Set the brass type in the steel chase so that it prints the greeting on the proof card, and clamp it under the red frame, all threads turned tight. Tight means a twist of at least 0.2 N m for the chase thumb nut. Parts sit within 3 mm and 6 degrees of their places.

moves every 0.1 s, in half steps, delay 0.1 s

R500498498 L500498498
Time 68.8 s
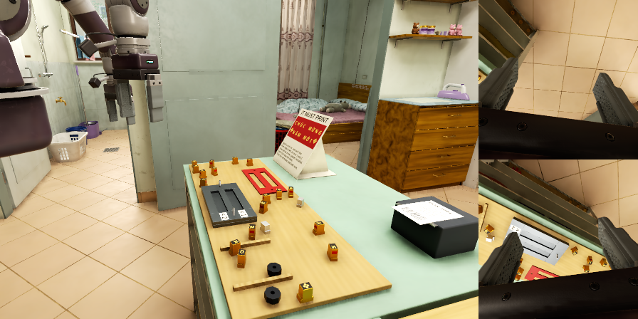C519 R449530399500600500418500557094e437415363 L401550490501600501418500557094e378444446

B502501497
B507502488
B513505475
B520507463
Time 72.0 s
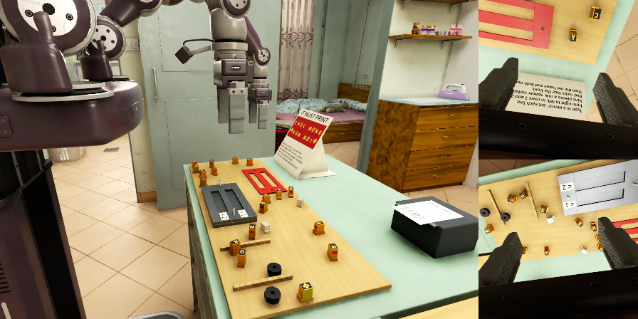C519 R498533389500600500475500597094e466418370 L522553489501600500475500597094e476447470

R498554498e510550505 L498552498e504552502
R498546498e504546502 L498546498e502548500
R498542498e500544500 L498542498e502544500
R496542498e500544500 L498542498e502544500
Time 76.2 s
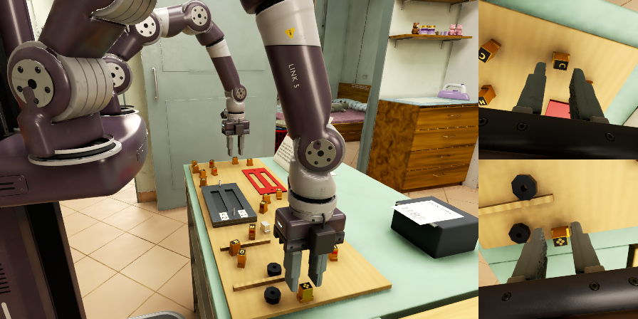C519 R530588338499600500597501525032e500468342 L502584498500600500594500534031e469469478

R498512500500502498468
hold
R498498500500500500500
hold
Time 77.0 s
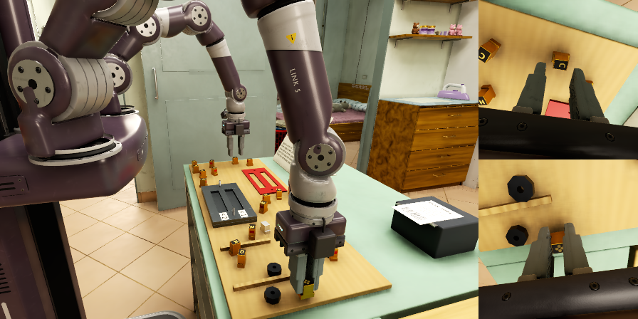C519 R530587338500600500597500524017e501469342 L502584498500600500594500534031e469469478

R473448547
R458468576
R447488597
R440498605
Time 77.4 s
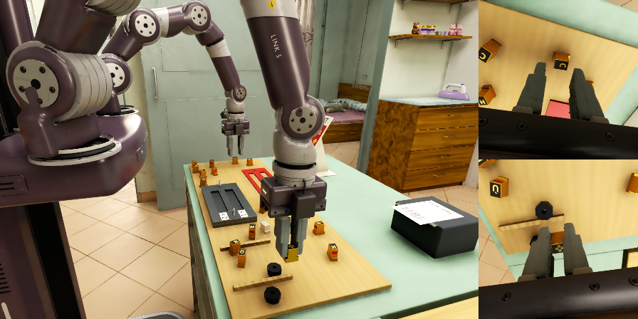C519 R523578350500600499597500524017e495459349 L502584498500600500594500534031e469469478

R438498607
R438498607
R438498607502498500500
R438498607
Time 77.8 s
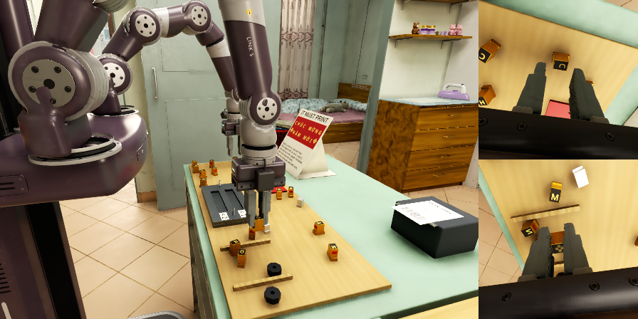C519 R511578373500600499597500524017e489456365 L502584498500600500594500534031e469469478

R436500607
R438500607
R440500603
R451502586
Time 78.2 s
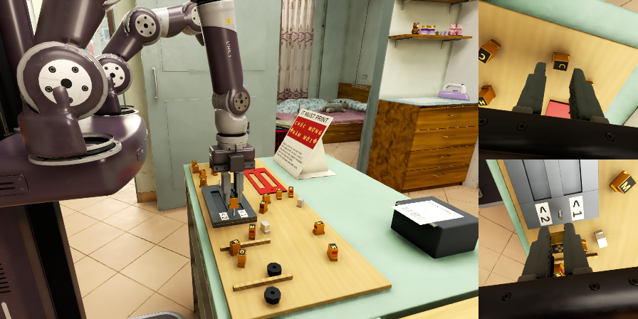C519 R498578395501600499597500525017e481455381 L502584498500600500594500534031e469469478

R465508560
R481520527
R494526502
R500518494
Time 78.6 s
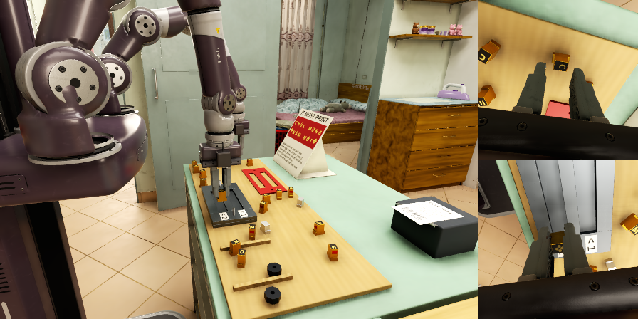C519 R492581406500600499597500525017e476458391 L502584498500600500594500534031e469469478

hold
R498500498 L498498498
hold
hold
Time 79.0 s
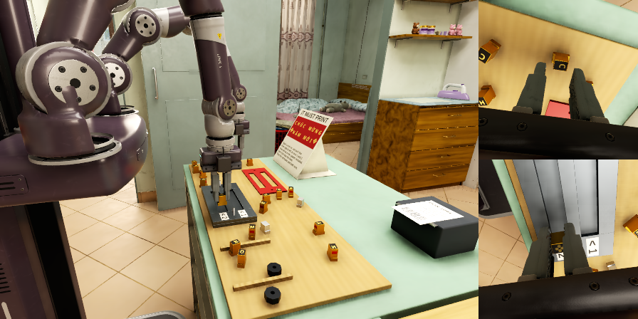C519 R492583405500600500597500525017e478460391 L502584498500600500594500534031e469469478

hold
R500498496
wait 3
R500506496 L500506498
R500512492 L502516498502498500500
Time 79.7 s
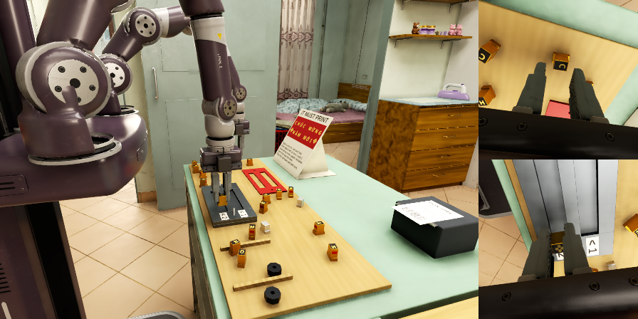C519 R492583405500600500597500525017e478460391 L502584498500600500594500534031e469469478

R500512492 L502524498502496500500
R500508494 L500526498
R498508496 L498520498
R498508498 L500510498
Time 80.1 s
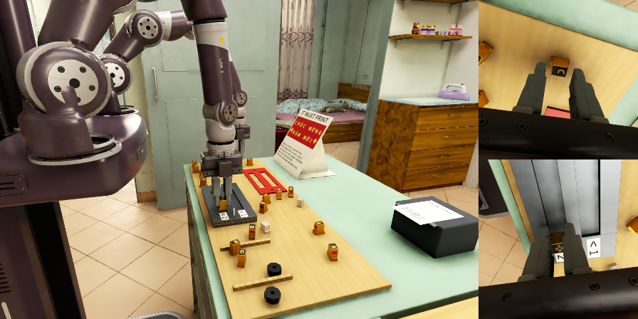C519 R493586404500600500597500525017e480462392 L502589498499600500594500535031e471473479

R498506498 L500504498
R498506496
R498506496 L498498498
R500504496
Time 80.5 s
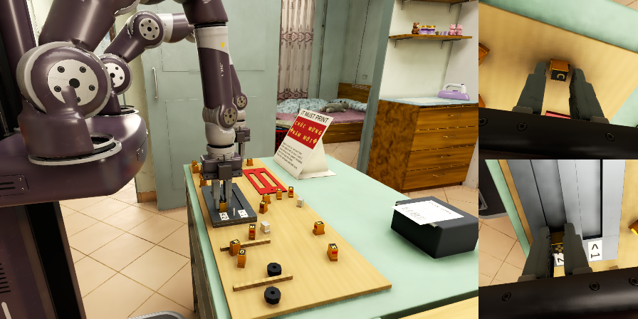C519 R493587404500600500597500525017e480463392 L502591498500600500594500535031e472474479

hold
R498500498
hold
hold
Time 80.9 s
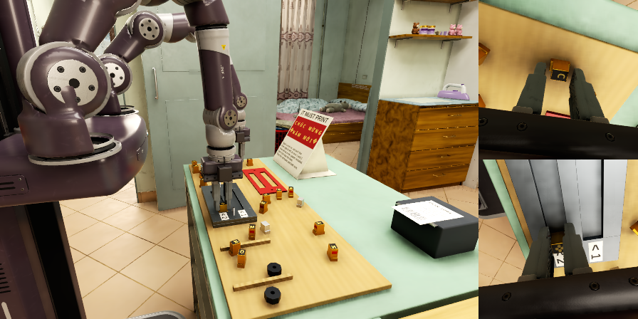C519 R493588404500600500597500525017e481464393 L502591498500600500594500535031e472474479

R498498498500500500510 L498498498500500500469
R498498498500500500509
hold
R500500500
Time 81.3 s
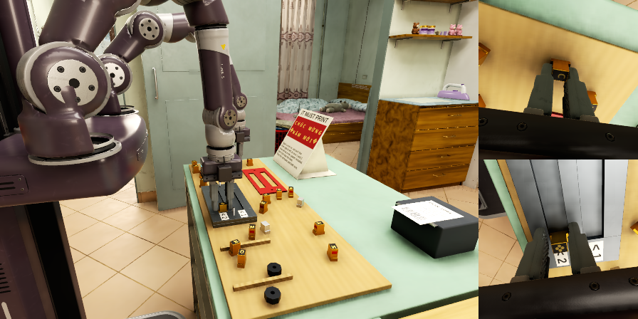C519 R493588404500600500597500525026e481464393 L502591498500600500594500535017e472474479

R500486500 L500484498
R500460498 L500460500
R501454484500498500506 L499444488500488500500
R506472458500494500500 L498440466500468500500
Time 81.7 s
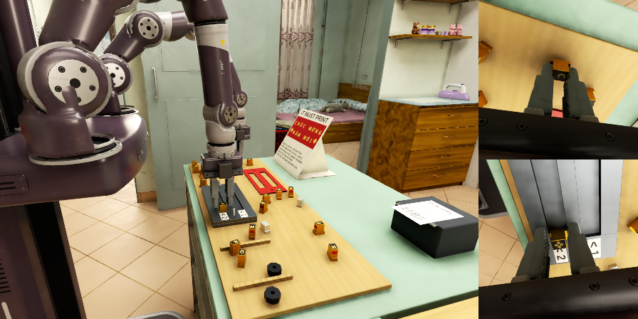C519 R493586404500600500597500525026e479461391 L502589498500600500594500535017e470471479

R516492427500486500500 L499456438500444500500
R526498395500480500500 L501478414500418500500
R527500377500478500500 L501494400500404500500
R527500371500476500500 L500498394500398500500
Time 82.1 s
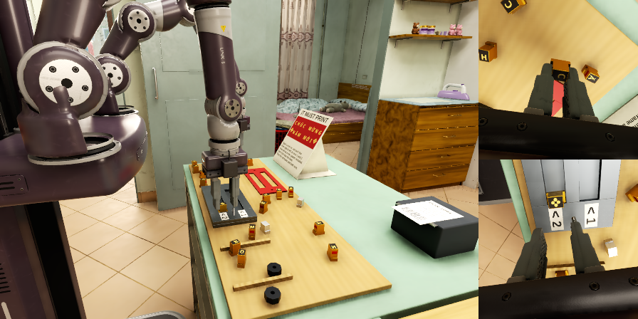C519 R496581390500600500594500534032e482457380 L502579486500600501572499569017e468463470

R524502385500478500500 L498498394500398500500
R519510411498484500500 L498498396498398500500
R511512445498490500500 L500498396498398500500
R503506474 L500500396498398500500
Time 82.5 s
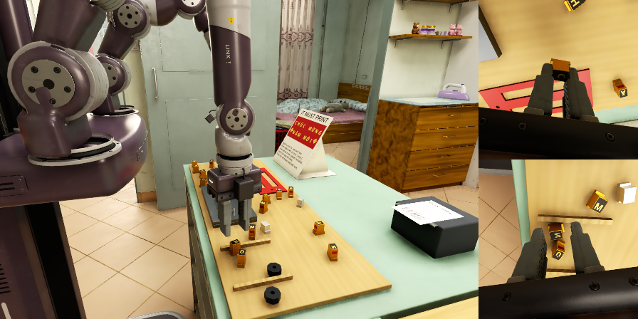C519 R501582368500600501588500547032e490457363 L502578467500600501515499599017e470460457

R502498494500498500500 L498500396498398500500
L498498396500398498500
L500498396500398498500
L500500396498398498500
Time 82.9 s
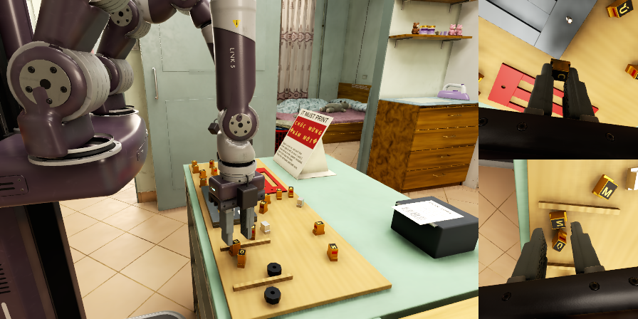C519 R502583363500600500587500550032e491458361 L502578441500600501435499576017e470460442

L500500398498398498500
L500498396498398498500
L499500408498410500500
L498506428498430500500
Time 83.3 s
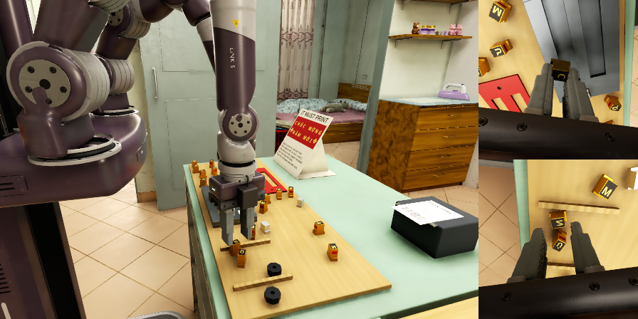C519 R502583363500600500587500550032e491458361 L502578422500600501402500520017e469461429

L501514452498454500500
L502524472
L501524488
L500512496500498498500
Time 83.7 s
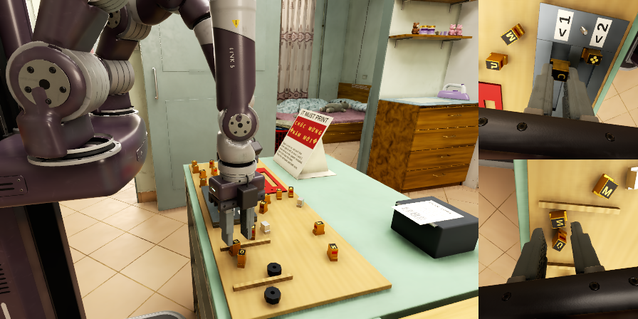C519 R502583363500600500587500550032e491458361 L503581408499600500403499475017e470465422

hold
hold
hold
L498498502
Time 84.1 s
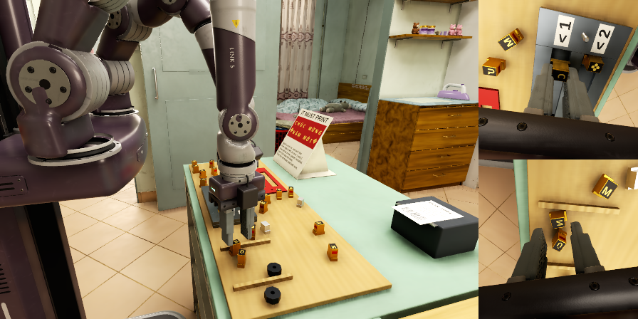C519 R502583363500600500587500550032e491458361 L503583407500600500403500474017e471466421

hold
R498498504 L498498504
hold
hold
hold
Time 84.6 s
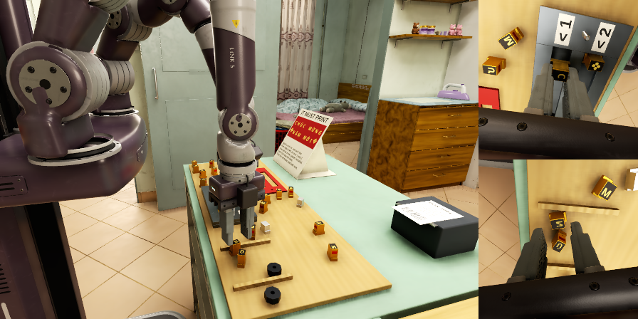C519 R502583363500600500587500550032e491458361 L503583407500600500403500474017e471466421

R498508502500502500500 L498506496500502500500
R498518502e506518502 L499512490e506508496
R500526502500502498500e506526502 L498510492e510508493
R498528502500502498500e506516502 L498506496e506506494
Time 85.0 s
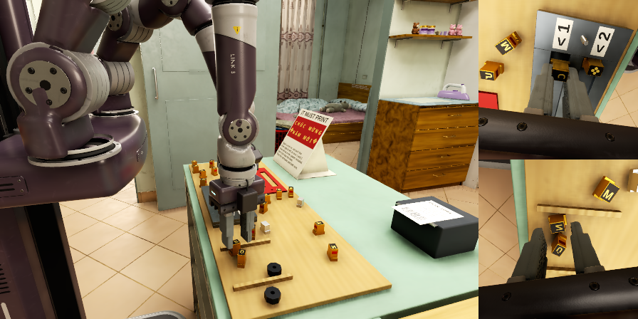C519 R502585363499600500587500549032e492460361 L503585406500600500403500475017e472467420

R498520502 L500506498
R498512502 L500510500
L500508500
L498506498
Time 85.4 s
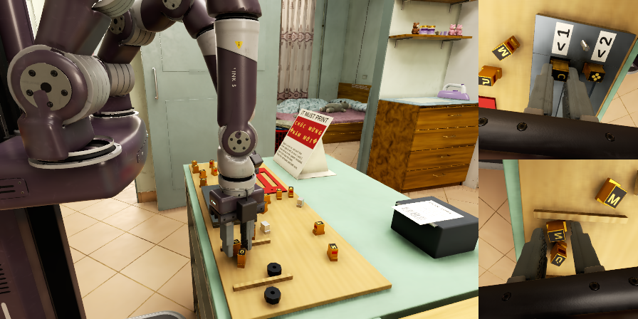C519 R503590363500600500587500548032e493465362 L503587406500600500403500475017e473469419

R498498500 L498504498
L498504500
hold
hold
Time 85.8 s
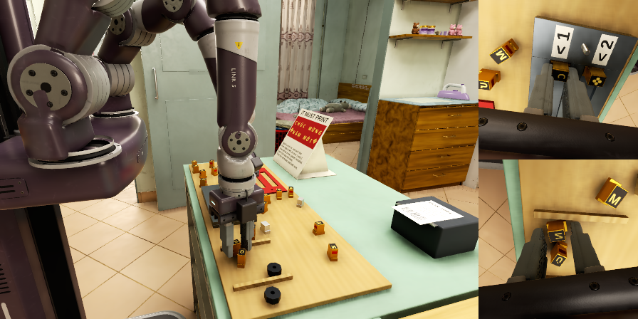C519 R503590363500600500587500548032e493465362 L503588405500600500403500475017e473470419

hold
R498498502500500500468 L498498502500500500510
L498498502500500500509
hold
hold
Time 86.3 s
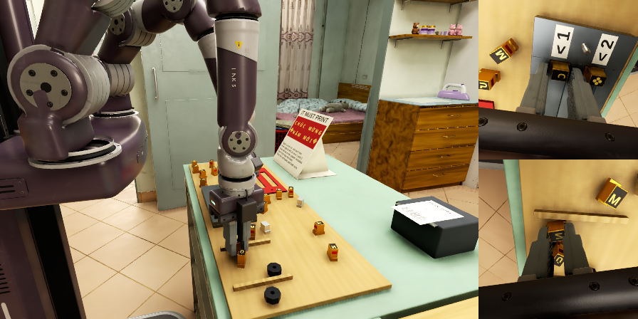C519 R503590363500600500587500548017e493465362 L503588405500600500403500475027e473470419

R498484500 L498484500
R498460500 L498460500
R498444508500488500500 L499456512500512500506
R493442520500466500500e454456508 L500474534500532500500e497486510
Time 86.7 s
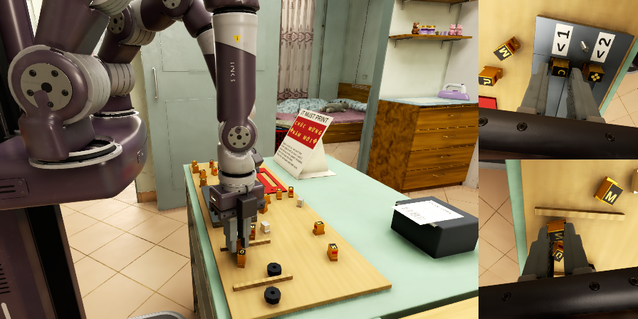C519 R503587363500600500587500548017e491461361 L503585405500600500403500475026e472467419

R490458536498438502500e472476506 L505492562498556500500e506490540
R487480551498412502500 L507498589498580502500
R485494561500396502500 L510498603500594502500
R484498565502390500500 L510498605500598500500
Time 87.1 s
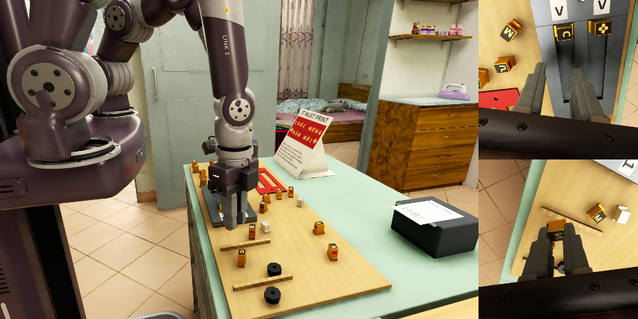C519 R501578370500600499559501581017e484454366 L504581417500600500401500515032e472464428

R483500563502390500500 L510500605500600500500
R483498561502388500500 L510498607500602500500
R483498561502390502500 L510498607500600500500
R483500563502390502500 L510500607500600500500
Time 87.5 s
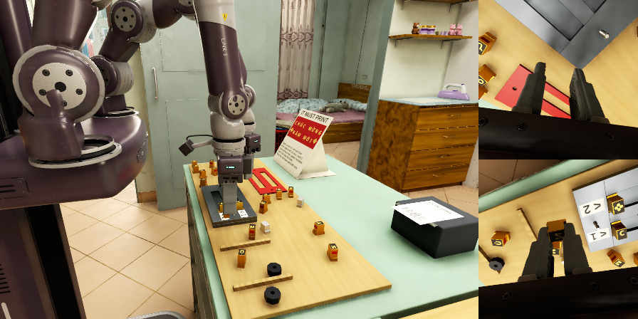C519 R498578384500600500481501598017e481454375 L508581440500600499437501578032e474463442

R483500563502390500500 L510500605502600500500
R485498561502390500500 L510498605502600500500
R483498561500390500500 L510498605502600498500
R483500561500388500500 L510500607500600498500
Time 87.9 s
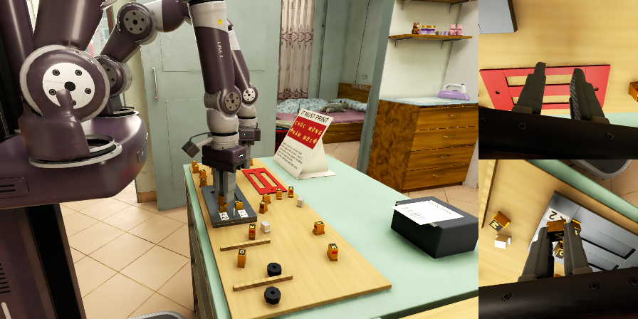C519 R494578397500600500415500553017e477455384 L510581463500600499507501600032e475465457

R485502553502402502500 L512498607500598500500
R490504544502424502500 L512498607502600500500
R495516522502452500500 L509504593502588498500
R498534498502478500500 L508510573502570498500
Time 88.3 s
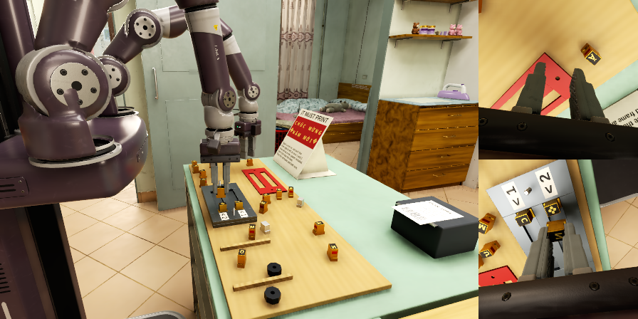C519 R492579409500600499401500485017e474457391 L513581486500600499573501569032e474469470

R501534488 L504510544502544500500
L503504518502518500500
R498500496
L498498498502500498500
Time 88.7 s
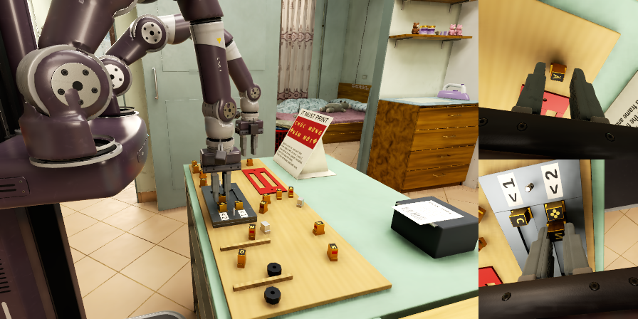C519 R492584408500600500403500475017e477462393 L514583497500600499592501539032e474473477

hold
hold
hold
L500498496
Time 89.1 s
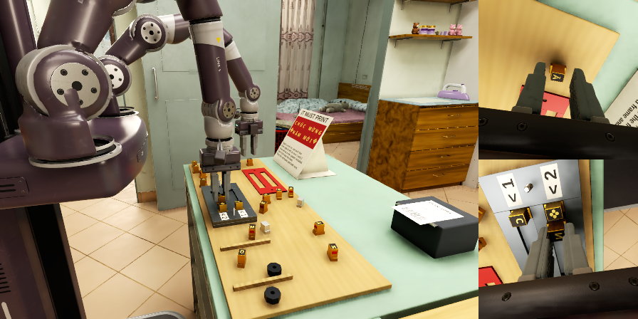C519 R492584408500600500403500475017e477461393 L514583497500600500592500539032e474473477

R500500496 L500498494
hold
hold
hold
R498502496500498500500 L500506498500502500500
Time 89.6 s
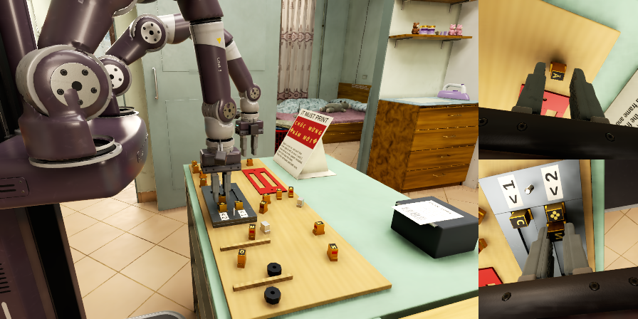C519 R492585408500600500403500475017e477462393 L515584497500600500592500539032e474473476

R498506492 L500516496500504500500
R498508494e500510498 L500526496500506500500e508510500
R498510496 L502528498
R500508498 L500522498
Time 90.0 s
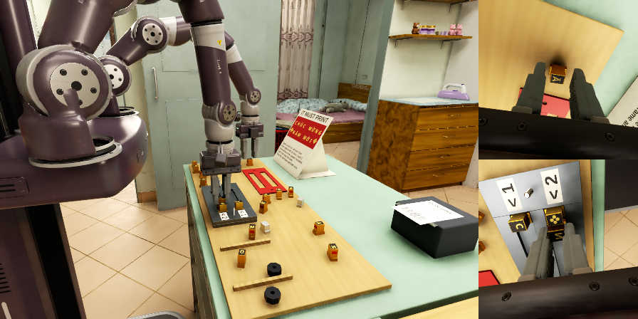C519 R492586407499600500403499475017e478463393 L515587496500600500593500536032e476476477

R500504496 L498512500
R498504496 L498504498
R498504498 L498500498
R498502498
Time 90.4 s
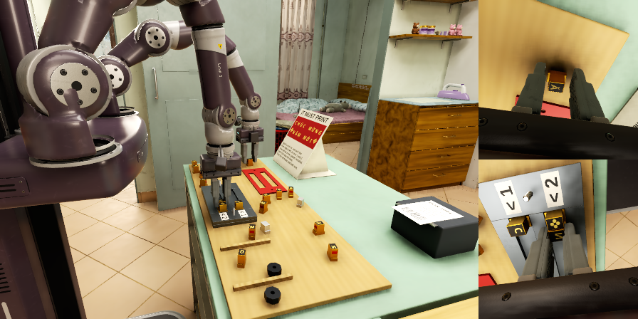C519 R492588407500600500403500475017e478464393 L515591496500600500593500536032e477478477

hold
hold
R498500498500500500510 L498498498500500500468
R498500498500500500509
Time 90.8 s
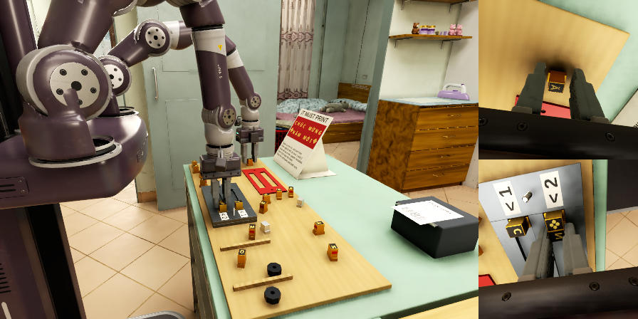C519 R492588407500600500403500475017e478465393 L515591496500600500593500536032e477478477

hold
hold
R500486498 L500484498
R500460498 L500460498
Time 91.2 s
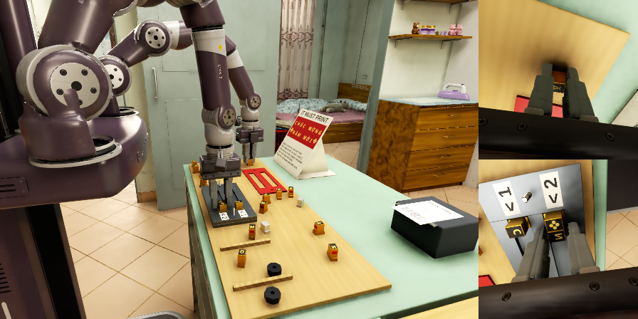C519 R492588407500600500403500475026e478465393 L515591496500600500593500536017e477478477

R502454494500512500506 L495442486
R507472482500532500500 L488438463500502500500
R516492469500560500500 L479454435
R524498457500586500500 L475478409500504502500
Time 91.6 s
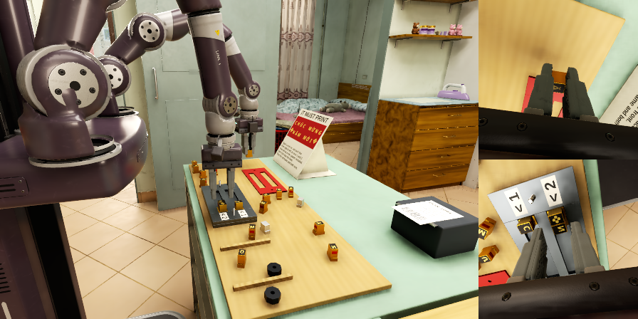C519 R493581405500600500400500491032e476459389 L513579491501600500594499535017e474470474

R531500450498600500500 L470494392500504502500
R531500448498604500500 L466498384500506500500
R531498448498606498500 L466498384
R529498447498604498500 L466498386498504500500
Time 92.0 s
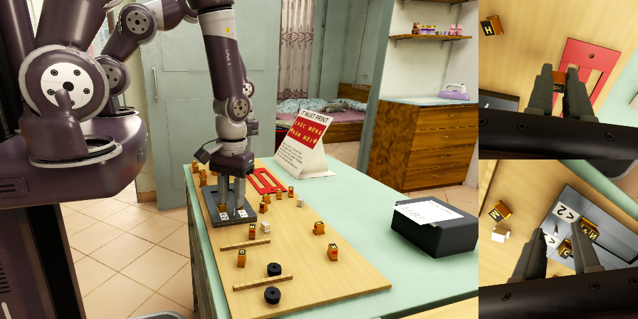C519 R500581394499600500421499561032e481459383 L507578468501600501595499532017e472462461

R529498449500604498500 L466498388498504502500
R531498448500606498500 L466498386498504502500
R529504453498594500500 L466498386498504500500
R520512465498570500500 L466498388498506500500
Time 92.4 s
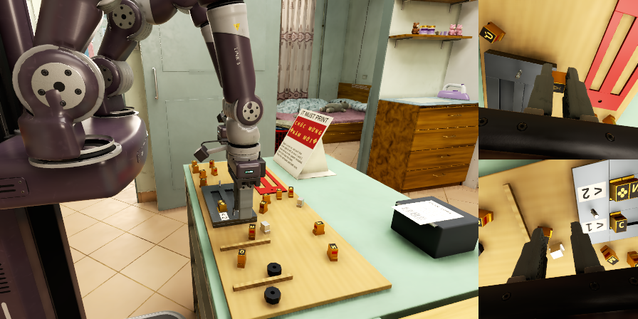C519 R506581383500600501487499599032e485459375 L500578444500600501595499530017e470459446

R511512479498546498500 L466500388
R505504490 L468500388498504502500
R500498498500504500500 L469502400498504500500
L476506423496504500500
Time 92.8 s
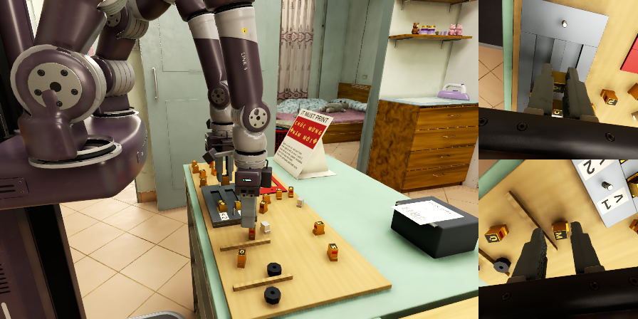C519 R509583379500600500515500599032e488461372 L494578423500600501596500527017e467458430

L485518447
L496536468
L501534484
L500518494
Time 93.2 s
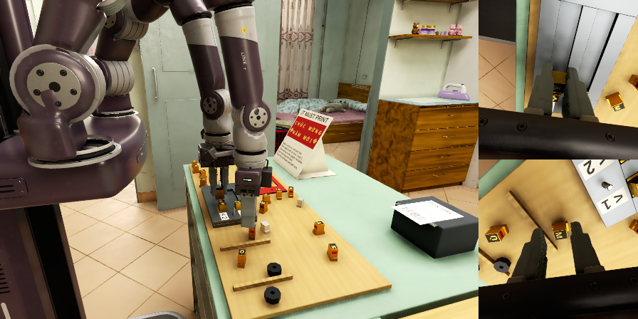C519 R509583379499600500515500599032e488461371 L491584411500600500597500525017e467461422

L498502498
hold
hold
hold
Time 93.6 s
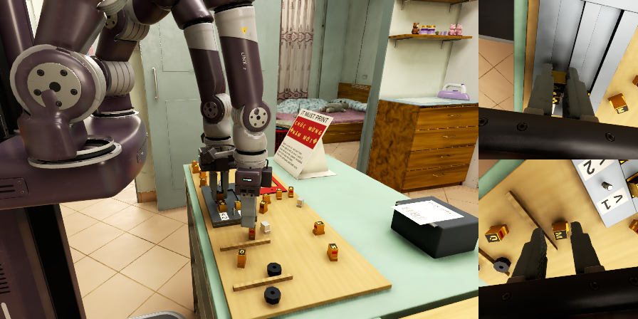C519 R509583379499600500515500599032e488461371 L491585410500600500597500525017e468463421

hold
R498498502 L498500502
hold
R498498502 L498498502
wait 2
R498508502 L500502498
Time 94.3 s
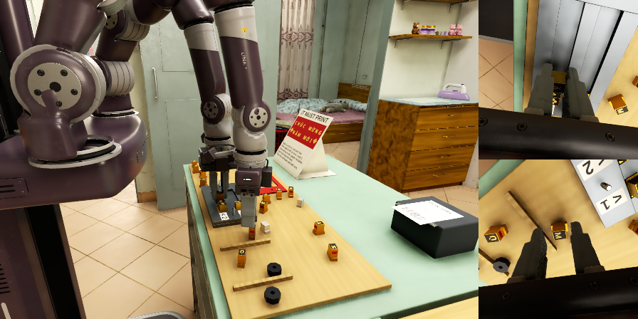C519 R509583379499600500515500599032e488461372 L491585410500600500597500525017e468463421

R498518502 L500506494
R498526502 L500510494
R498528502 L500510498
R498522500 L500508500
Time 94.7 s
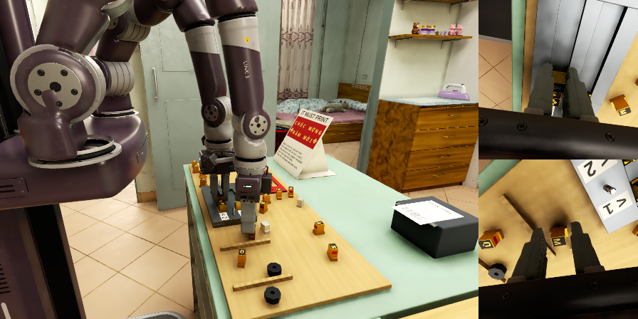C519 R509588380499600500515500599032e490464373 L491587409500600500597500525017e469465420

R496512500 L498504498
R498504500 L500504498
L498504500
L498502500
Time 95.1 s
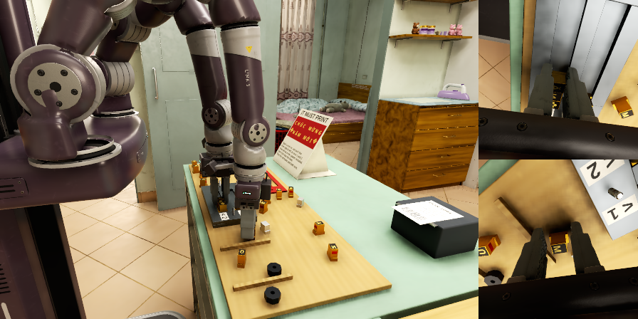C519 R509590380499600500515500599032e492467373 L491588409500600500597500525017e470466419

hold
hold
R498498502500498498468 L498500502500498500510
L498500502500498500509
R498498500500500500500
